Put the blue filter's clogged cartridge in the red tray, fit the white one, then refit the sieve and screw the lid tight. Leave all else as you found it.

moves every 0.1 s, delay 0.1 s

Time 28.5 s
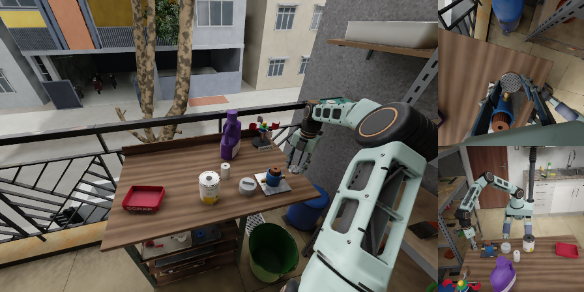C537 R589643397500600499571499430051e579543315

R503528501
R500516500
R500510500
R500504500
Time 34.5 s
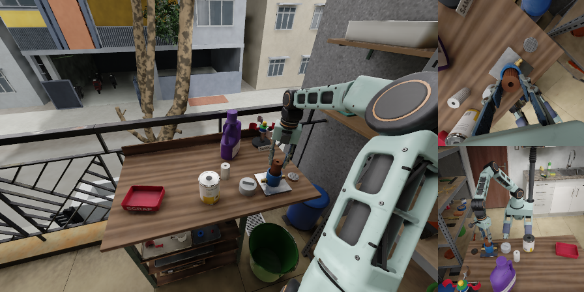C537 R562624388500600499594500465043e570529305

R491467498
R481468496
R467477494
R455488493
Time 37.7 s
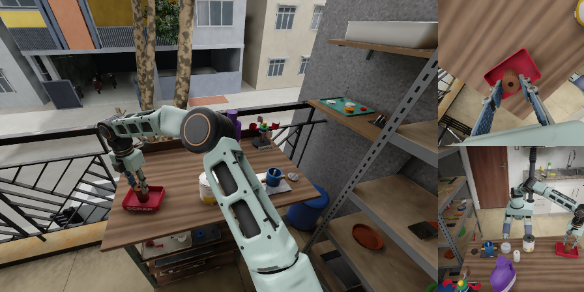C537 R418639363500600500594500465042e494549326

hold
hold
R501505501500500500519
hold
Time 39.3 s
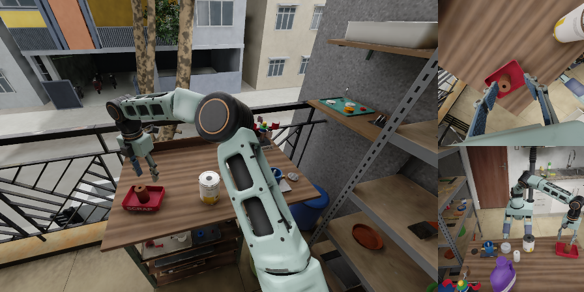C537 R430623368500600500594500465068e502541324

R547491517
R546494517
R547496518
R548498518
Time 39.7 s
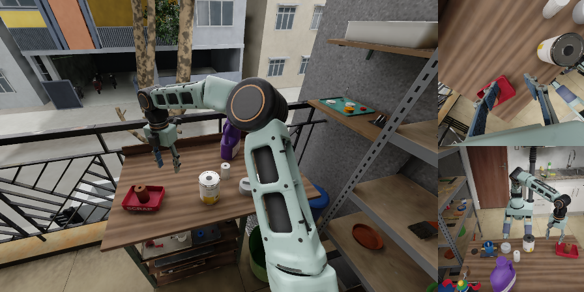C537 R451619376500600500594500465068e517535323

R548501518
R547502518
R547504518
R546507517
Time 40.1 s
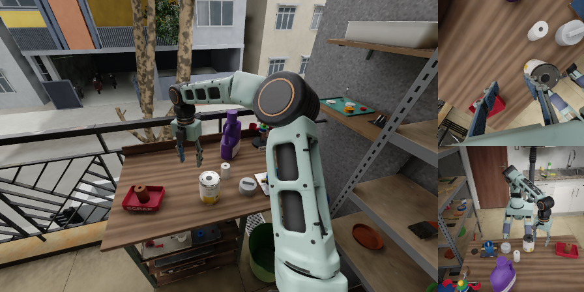C537 R472619384500600500594500465068e529532322

R547509517
R546512517
R545516517
R543519516501500500500e523509505
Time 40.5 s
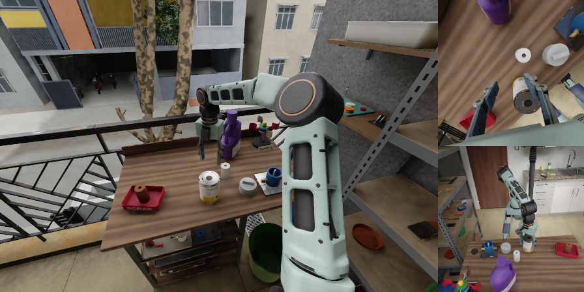C537 R492624392500600499594500465068e539533323

R536520514
R526519509
R514514505
R505506502
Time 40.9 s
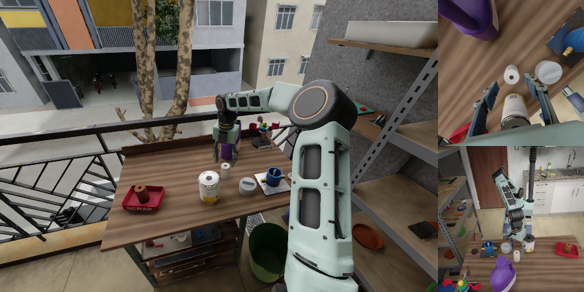C537 R506632397500600500594500466068e548536325

hold
R500499500
hold
hold
R499507501
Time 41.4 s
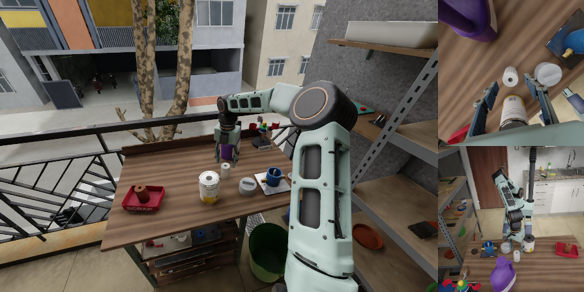C537 R507633398500600500594500465068e548537325

R499513501
R499514501
R500512500
R500510499
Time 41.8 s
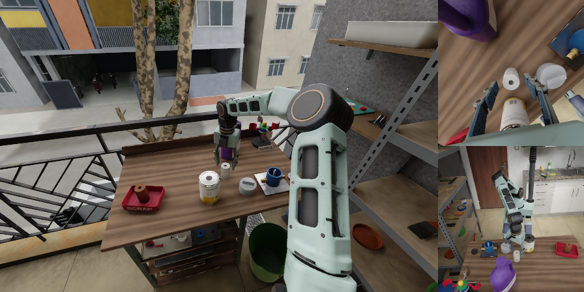C537 R506638398500600500594500465068e548539327

R499506500
R499502500
hold
R500500500500500500468
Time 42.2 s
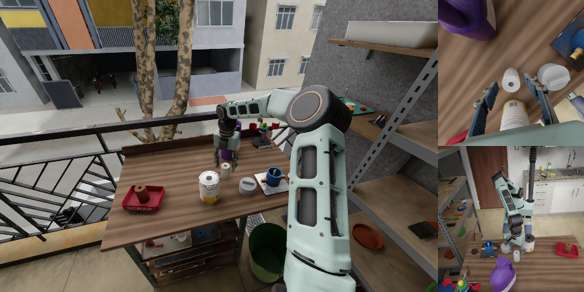C537 R506640398500600500594500465068e548540327

hold
hold
hold
hold
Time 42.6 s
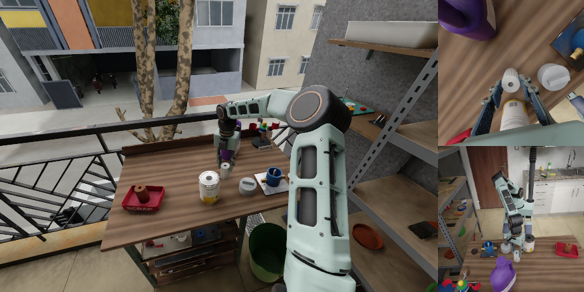C537 R506640398500600500594500465044e548540327

hold
R500498500
R501488500
R504476500500500500504
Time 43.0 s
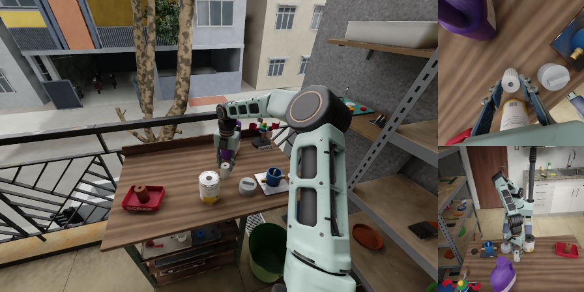C537 R506639398500600500594500465043e548540327

R513466498
R524462495
R535465493
R543473492
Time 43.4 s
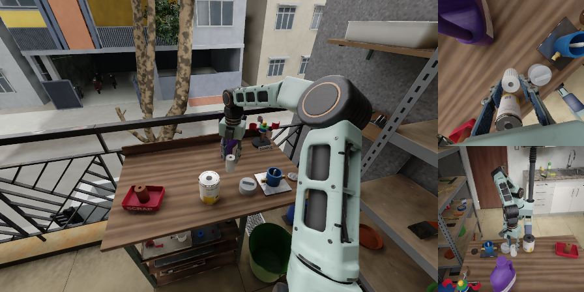C537 R514624397500600501594500465043e550534322

R548480492
R549485492
R551490491
R552494490
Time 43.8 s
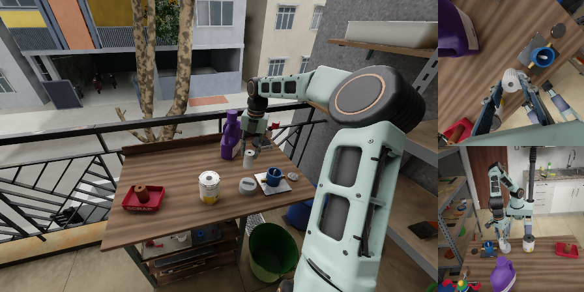C537 R535616393500600500594500465043e559528312

R551497490
R550498491
R541500493
R529501495e513502493
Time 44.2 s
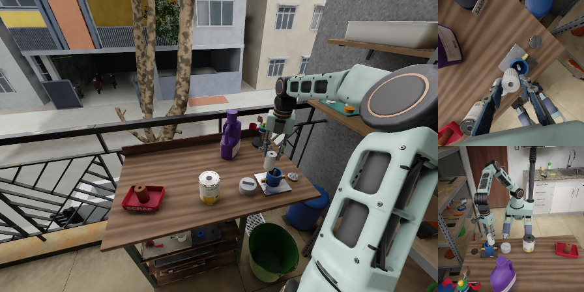C537 R557615389500600500594500465043e567526305

R514501498
hold
R500500500
hold
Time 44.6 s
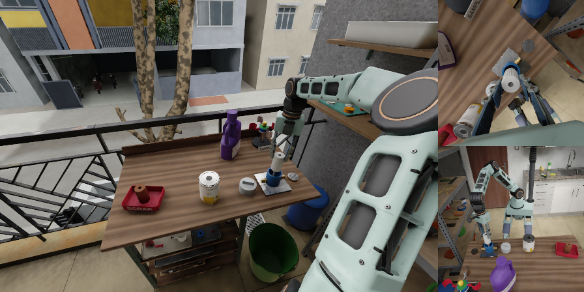C537 R562616388500600499594500465043e570527303

hold
hold
R499504500
R499508500
R500511500
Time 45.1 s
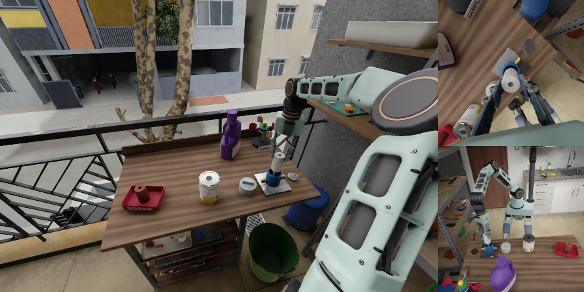C537 R562616388500600500594500465043e570527304

R500512500
R500517500
R500525500
R500530500
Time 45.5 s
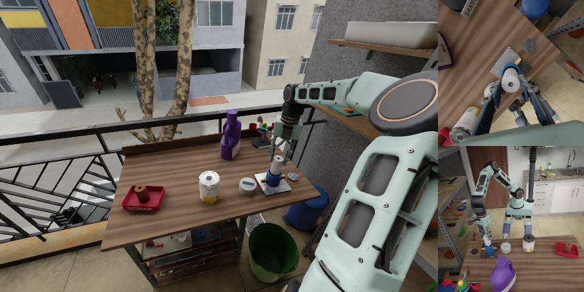C537 R562621388500600500594500465043e571528305

R500529500
R500526500
R500521500
R500515500
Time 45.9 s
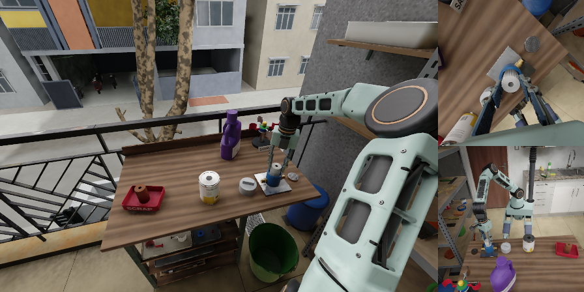C537 R562632388500600500594500465043e573532308

R500510500
R500506500
hold
hold
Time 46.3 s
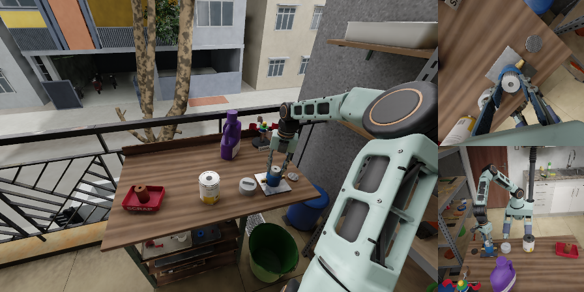C537 R562636388500600500594500465043e573533309

R500510500
R500513500
R500508500
R500503500500500500517
R500501500
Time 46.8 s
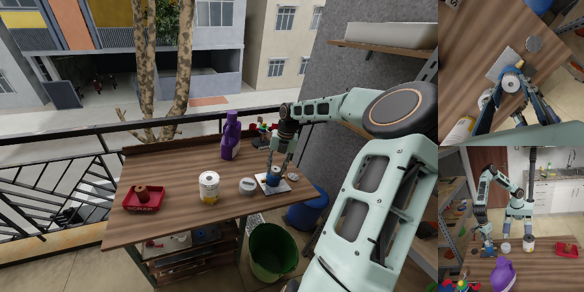C537 R562636389500600500594500465043e573533309

hold
hold
R500498500
R500489500
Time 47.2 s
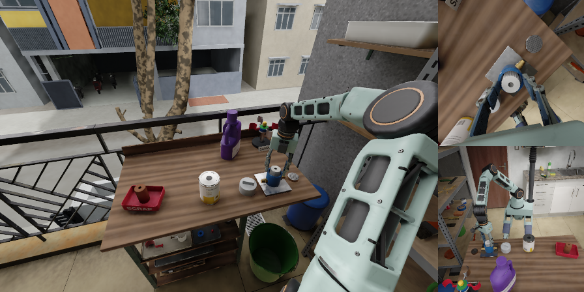C537 R562636388500600500594500465061e573532308

R502480500500501500513
R511478503500504500500
R522483508500508500500
R534495511499512500500
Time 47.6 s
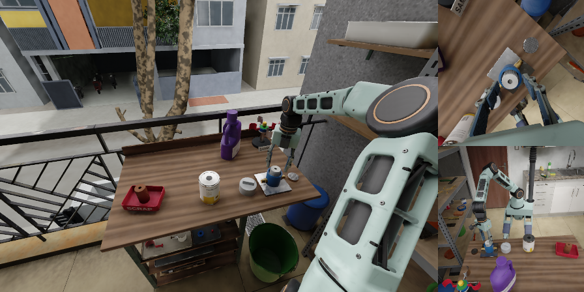C537 R564629389500600500593500463067e573530307

R540507512499515500500
R539518512500517500500
R534526511500517500500
R528534509500516500500
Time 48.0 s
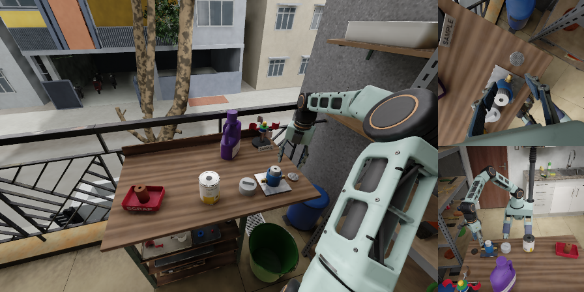C537 R580630394500600499583500444073e576537310

R522540507501514499500
R514536504501510499500
R507526502500505499500
R503513501
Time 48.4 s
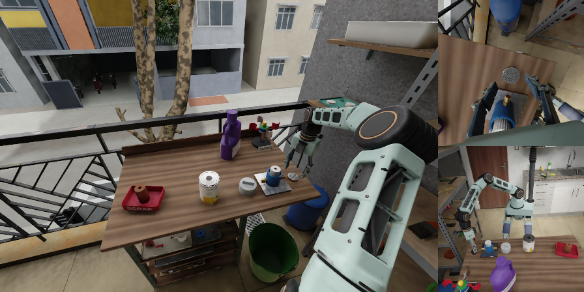C537 R590646397499600499569500428074e580546316

R500504500
R499500500501500500500
R500500500
hold
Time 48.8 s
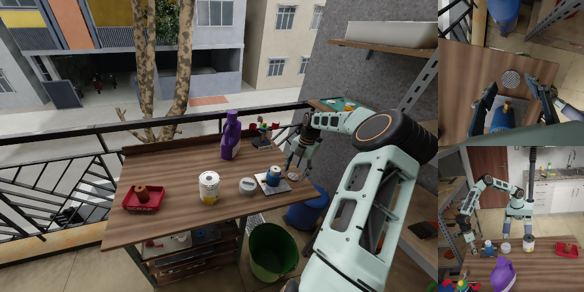C537 R590649397500600500568500427073e581548317

hold
hold
R499507500
R499513500
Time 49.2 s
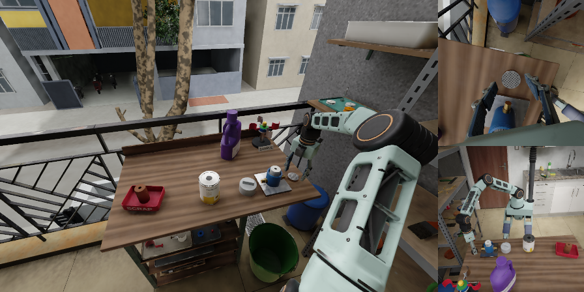C537 R591650397500600500568500427074e581547317

R500513499
R500508500
R500505500
R500502500
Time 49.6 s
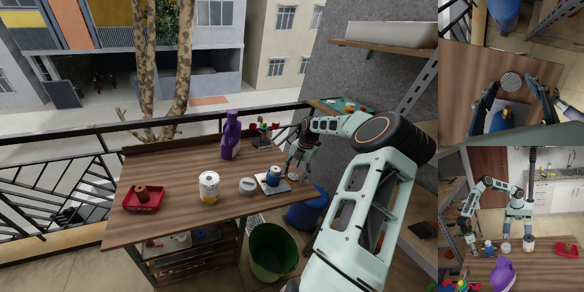C537 R590654397500600500568500427074e582549318

hold
R500499500500500500474
R500500500
hold
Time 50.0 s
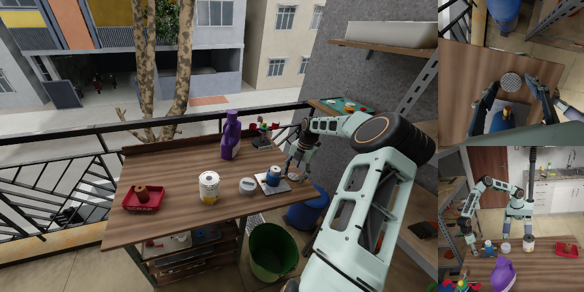C537 R590655397500600500568500427070e582549318

hold
hold
hold
R500498500
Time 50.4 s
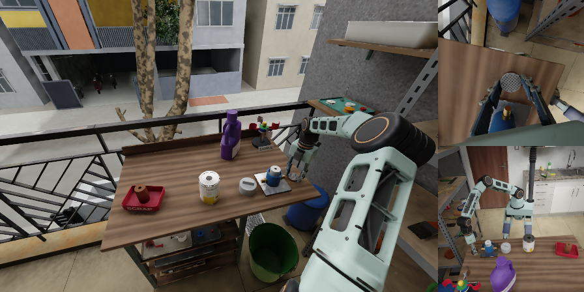C537 R590655397500600500568500427051e582549318

R500489500
R499477500500499500500
R494464498500494500500e498486490
R489456497500488500500
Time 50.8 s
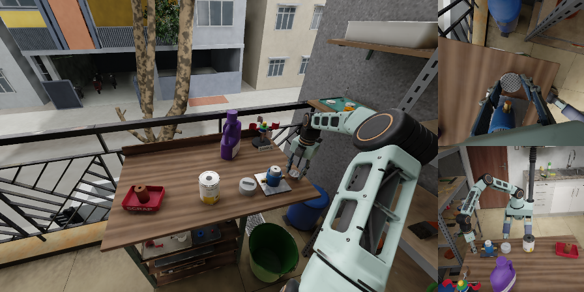C537 R590648397500600500569500428051e581547317

R483457494500485500500
R476463493499484500500
R470469491499483500500
R464474489500483501500
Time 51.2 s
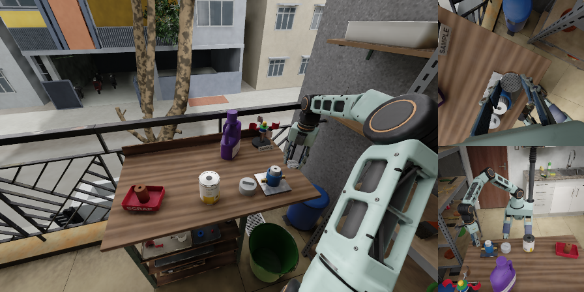C537 R581630394501600500584500446051e578538311

R460484488500485501500
R460495488499488500500
R471507492499493500500
R485514495
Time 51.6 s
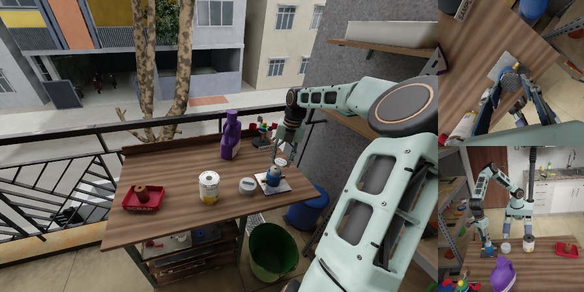C537 R564624389501600500594499465051e572530306

R496512498
R499504500
hold
hold
R500503500
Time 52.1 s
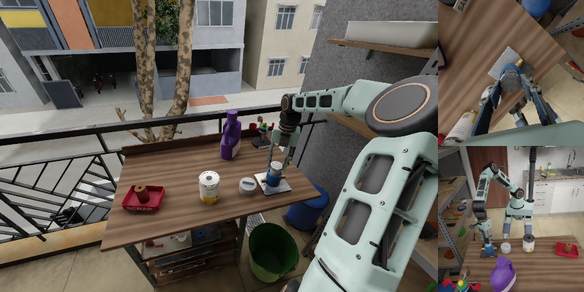C537 R562628388500600500594500465051e572530306

R500506500
R500507500
R500505500
R500503500
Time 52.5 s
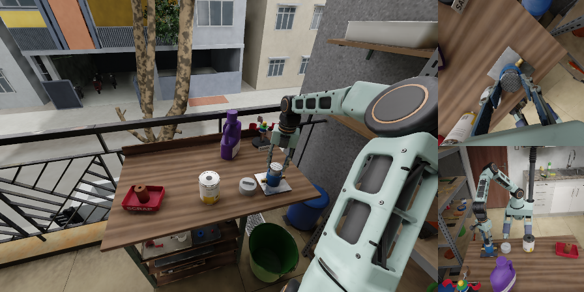C537 R562630388500600500594500465051e572531307

hold
hold
hold
R500503500
R500505500
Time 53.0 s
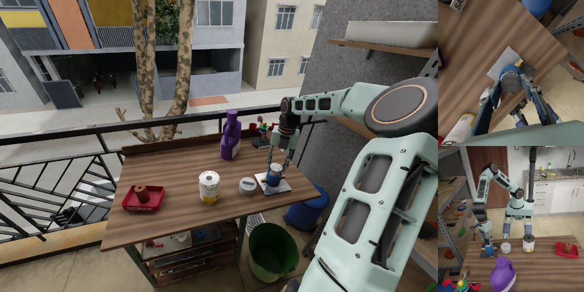C537 R562631388500600500594500465051e572531307

R500505500
R500503500500500500517
hold
hold
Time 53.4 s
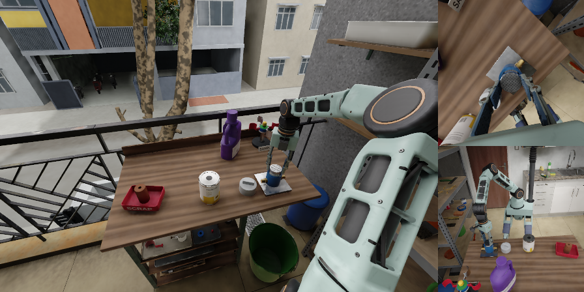C537 R562633388500600500594500465053e572531308

hold
R500498500
R498490499
R495482498500502500533
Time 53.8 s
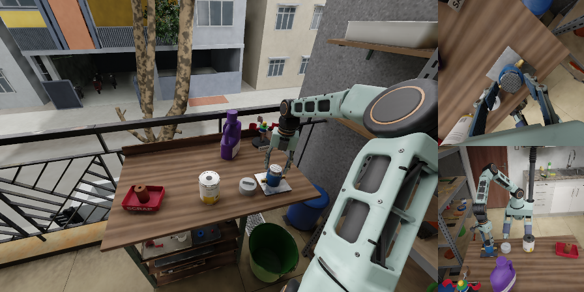C537 R562633388500600500594500465068e572531308

R481482495500506500500
R466489491500511500500
R457499488500515500500
R457508487500517500500
